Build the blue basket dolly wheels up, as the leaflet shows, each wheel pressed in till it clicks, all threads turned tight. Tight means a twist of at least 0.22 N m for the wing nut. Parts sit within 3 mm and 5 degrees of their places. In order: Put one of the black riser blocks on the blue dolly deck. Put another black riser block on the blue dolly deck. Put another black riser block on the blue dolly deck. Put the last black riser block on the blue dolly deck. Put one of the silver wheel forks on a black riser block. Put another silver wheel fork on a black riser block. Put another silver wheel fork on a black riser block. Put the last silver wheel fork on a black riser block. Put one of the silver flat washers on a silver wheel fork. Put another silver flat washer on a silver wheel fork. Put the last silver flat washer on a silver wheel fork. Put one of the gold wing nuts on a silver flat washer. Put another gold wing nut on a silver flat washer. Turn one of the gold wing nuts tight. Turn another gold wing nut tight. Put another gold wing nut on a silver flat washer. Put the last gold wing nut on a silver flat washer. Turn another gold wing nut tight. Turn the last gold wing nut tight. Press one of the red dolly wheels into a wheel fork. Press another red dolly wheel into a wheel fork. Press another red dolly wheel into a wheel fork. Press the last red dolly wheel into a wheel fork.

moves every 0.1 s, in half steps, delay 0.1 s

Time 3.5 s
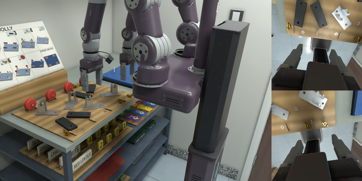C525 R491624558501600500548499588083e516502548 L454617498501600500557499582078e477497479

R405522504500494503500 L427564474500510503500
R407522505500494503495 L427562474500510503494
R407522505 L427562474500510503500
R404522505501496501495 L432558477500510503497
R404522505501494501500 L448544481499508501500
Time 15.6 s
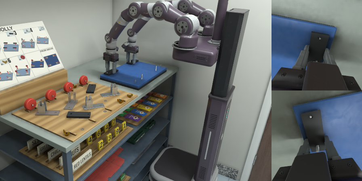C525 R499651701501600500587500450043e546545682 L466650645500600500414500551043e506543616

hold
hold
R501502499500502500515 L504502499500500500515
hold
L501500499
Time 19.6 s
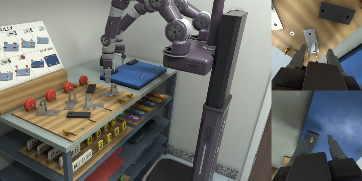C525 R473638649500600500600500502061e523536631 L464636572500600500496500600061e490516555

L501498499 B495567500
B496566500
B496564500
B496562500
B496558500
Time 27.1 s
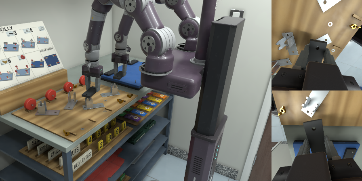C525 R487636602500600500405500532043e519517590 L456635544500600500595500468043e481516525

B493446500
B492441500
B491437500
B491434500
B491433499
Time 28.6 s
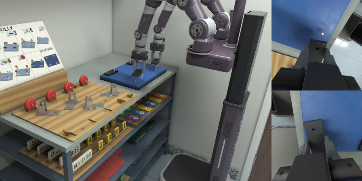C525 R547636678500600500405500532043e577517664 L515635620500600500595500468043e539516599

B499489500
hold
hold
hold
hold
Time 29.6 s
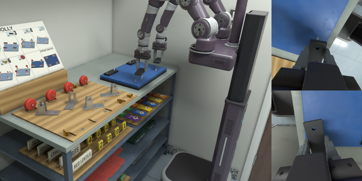C525 R549636680500600500405500532043e579517666 L517635622500600500595500468043e540516601

R501524501 L504522504
R503526503 L504526504
R501520501 L503520503500502500500
R504514499500508500500 L501514499500510500500
R509508494500518500500 L499506499501518501500
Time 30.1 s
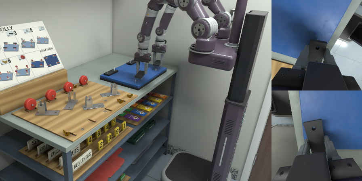C525 R549642681500600500406500534043e576522668 L517641623500600500594500465043e539521603

R511502494500526500500 L497502500500526500500
R511500494500528500500 L499500501500528500500
R507498496500518500500 L500500500500518500500
R503498497
hold
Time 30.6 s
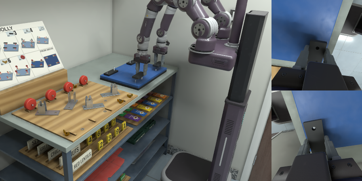C525 R550643680500600500414500550043e577522667 L516642623500600500586500449043e538522603

hold
R501506499 L501506499
R501514499 L501514499
R501514499 L501514499
R501510499 L501510499
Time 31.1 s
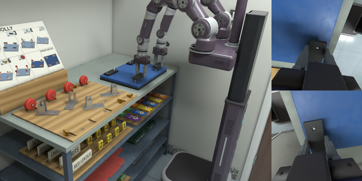C525 R550646680500600500414501550043e576524668 L516645623500600500586499449043e538524604

R501504499 L501504499
hold
hold
R503510500 L503510500
R503522500 L503522500
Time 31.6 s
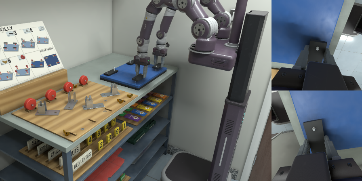C525 R550648680500600500414500550043e575526668 L517647623500600500586500449043e537525604

R501522499 L501522499
R501514499 L501514499
R501506499 L503506497
hold
hold
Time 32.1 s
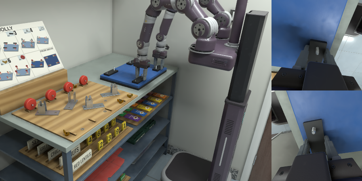C525 R550651680501600500413501550043e574529669 L517650623500600500586500449043e537529605

hold
R501504499501500501515 L501502499500500500515
hold
hold
hold
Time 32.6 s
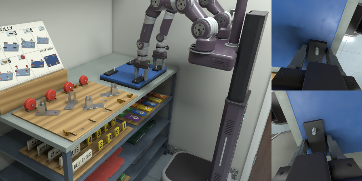C525 R550652680500600500413500550058e574529668 L516651623500600500586500449058e536529605

R501488499 L501488499
R501474499 L501472499
R501452499 L500448500500504500500
R499428496500498500500 L494422503500510500500
R482426484500490500500 L473424510500532500500
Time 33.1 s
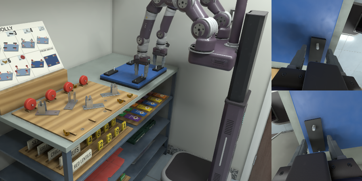C525 R550642679500600500413500550058e577521667 L516640624500600500584500446058e539520603

R455446466500478500500 L442452518500566500500
R430470452499470499500 L418478525500590500497
R420490447499466499500 L412494528500596500500
R418498446500464500497 L425498526500584500500
R424498446500466500500 L450498518501560501500
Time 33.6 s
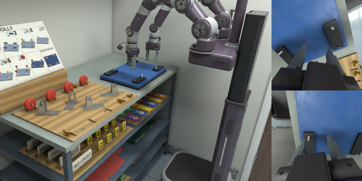C525 R532634667501600500403501524056e572520657 L496633630501600500524499403058e533524602

R438496454499472501500 L475496508500534503500
R458498469500478503500 L491496503500514503500
R477498483500488503500
R493500493499496501500
hold
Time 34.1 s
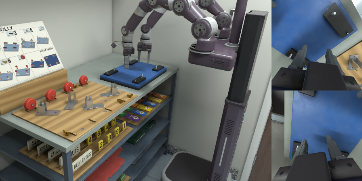C525 R521634660500600500400500507055e567525652 L492633632500600500508500400055e531526602

hold
hold
hold
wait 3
B500502500
R503498500 B501506500
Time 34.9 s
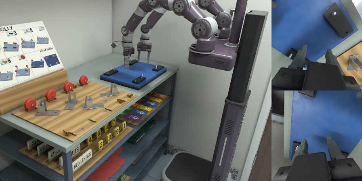C525 R521634660500600500400500507055e567525652 L492633632500600500508500400055e531526602

B502513500
B503521500
B505528500
B506534500
B506541500
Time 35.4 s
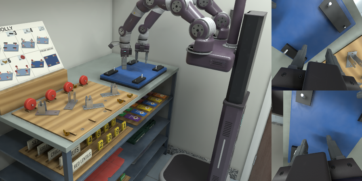C525 R514634652500600500400500507055e559525642 L486633623500600500508500400055e523526592

B507546500
B508551500
B509556500
B509560500
B510563501
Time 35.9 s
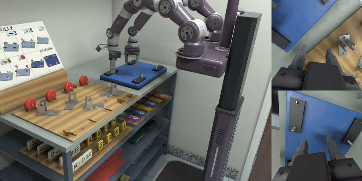C525 R494634627500600500400500507055e540525619 L465633599500600500508500400055e504526569

B510566501
B511568500
B511569500
B511569500
B510569500
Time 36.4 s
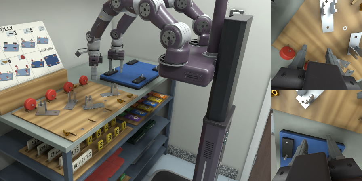C525 R470634597500600500400500507055e516525589 L441633569500600500508500400055e480526539

B510568500
B511567500
B510565500
B509562501
B509558501
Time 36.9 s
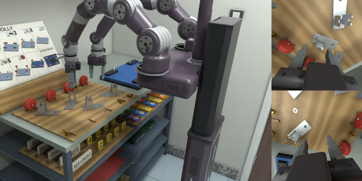C525 R446634568500600500400500507055e493525560 L417633539500600500508500400055e457526510

B509553500
B508548500
B507543500
L504498501 B506536500
B504530500
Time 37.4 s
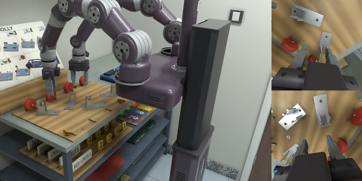C525 R430634548500600500400500507055e476525540 L401633519500600500508500400055e440526490

B503524500
B503517500
B502510500
hold
hold
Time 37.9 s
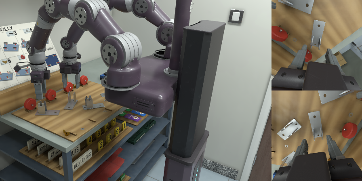C525 R424634541500600500400500507055e471525534 L396633513500600500509500400055e435526483

hold
hold
hold
R499510499 L501510499
R500526500 L501526501
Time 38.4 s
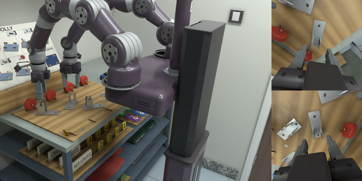C525 R425634542500600500400500507055e471526534 L396633513500600500509500400055e435527484

R501542501 L503542503500502500500
R500552503 L503552503
R501554501 L503552503
R501548499 L503548500
R501534499 L501534499
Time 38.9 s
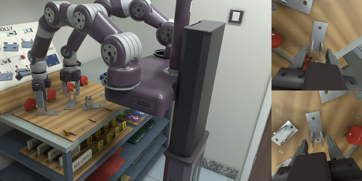C525 R424648542500600500400500507055e467537534 L396647514500600499508499400055e433538486

R504520499 L501520499
R504508499
hold
L503498500
hold
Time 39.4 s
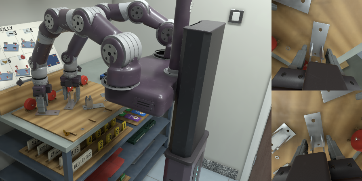C525 R425652542500600500400500507055e467539534 L396651514500600500508500400055e432540486

hold
hold
R503498500500500500474 L501498499500500500474
hold
hold
hold
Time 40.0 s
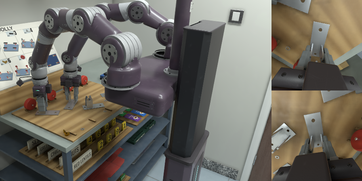C525 R425652542500600500400500507036e467539534 L396651514500600500508500400036e432540486

R500488500 L503490500
R501472499 L503474500
R503444500501500501490 L503450500501500501490
R504416501 L504422499
R504412521500504500500 L500416494500480500500
R505432557499510499500 L493430490499446499500
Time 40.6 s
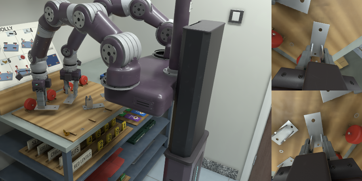C525 R424638543499600501400499507036e471526535 L396638513499600501510501400036e435528484

R505460585499516499500 L487454487499420499500
R503484600500520500500 L485476487500408500500
R506496603500520500500 L485490484500406500500
R508496602501520501500 L486496483500408500500
R506496586503516500500 L490496484500422500500
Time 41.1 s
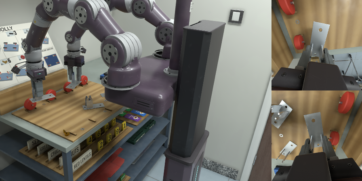C525 R425632567500600499403500524036e474527550 L392630510500600500578500437036e434525480

R507496561503512500500 L494496489500448500500
R504498535501508501500 L497496494500470500500
hold
R501496501 L503498497500498500500
hold
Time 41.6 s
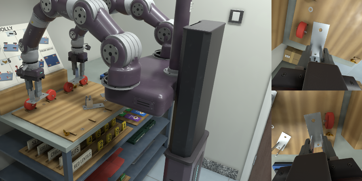C525 R426632579500600500405500532036e475530555 L391630508500600500595500468036e433525480

hold
B500498500
B500493500
B500486500
B500479500
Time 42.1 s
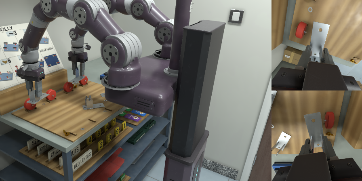C525 R427632581500600500405500532036e476530557 L392631510500600500595500468036e435525482

B500472500
B500465500
B501459500
B501454500
B500448500
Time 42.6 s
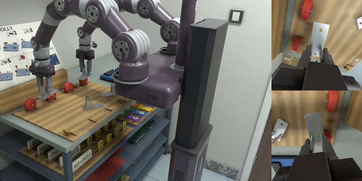C525 R437632599500600500405500532036e486530575 L402630528500600500595500468036e445525500

B500444500
B501440500
B501436500
B500433500
B500431500
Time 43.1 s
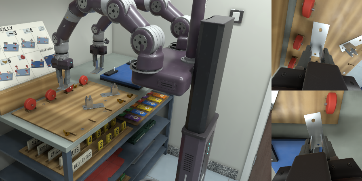C525 R452632625500600500405500531036e503530604 L417631554500600500595500468036e461525529

B500430500
B501429500
B501429499
B500430499
B500433500
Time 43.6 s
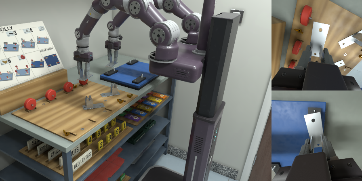C525 R472632660500600500405500532036e523530639 L437630589500600500595500468036e481525564

B501435500
B501438500
B500441500
B500446500
B500451500
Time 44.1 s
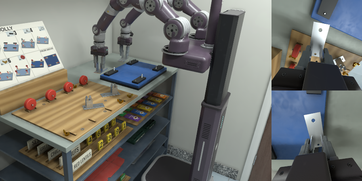C525 R490632690500600500405500532036e540530668 L454631619500600500595500468036e498525593

B500457500
B500463500
B501469500
B501476500
B500483500
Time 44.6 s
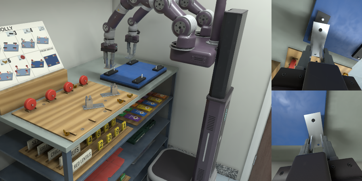C525 R501632710500600500405500532036e549530685 L465630639500600500595500468036e507525610

B500490500
hold
hold
hold
hold
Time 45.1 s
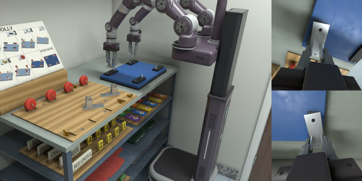C525 R502632711500600500405500532036e550530687 L466630640500600500595500468036e509525612

hold
R506510500 L504508501
R506520497 L504520501
R503522497 L503522500
R503518497 L501518499
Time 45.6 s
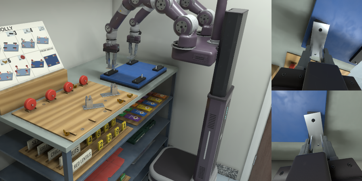C525 R502636711500600500405500532036e550532687 L466634641500600500595500468036e508528613

R507512496500508500500 L497512500500508500500
R511506494500518500500 L496506501500518500500
R514502492500526500500 L493500504501526501500
R517500492500528500500 L490498504501528501500
R511498494500518500500 L494498503500518500500
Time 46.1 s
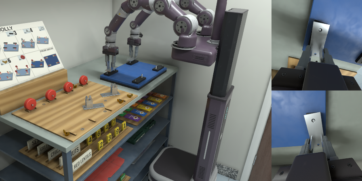C525 R504638710500600500411500546036e550532687 L465637642500600500589500454036e507531613

R506496497
hold
hold
R503504497 L501504499
R503512497 L501512499
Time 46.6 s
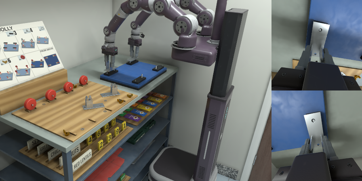C525 R505638710500600500414500550036e550533687 L464637642500600500586500450036e506532613

R501514499 L503514497
R503512500 L501510499
hold
hold
R503496497
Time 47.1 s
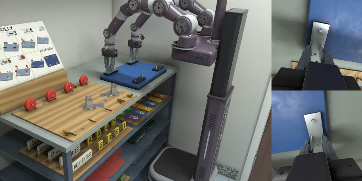C525 R505642710500600500413500550036e549535687 L464641642500600500586500450036e506535614

hold
hold
R503500497 L504500499
R503504497 L504504499
R504506499 L503506497
R504504499 L503504497
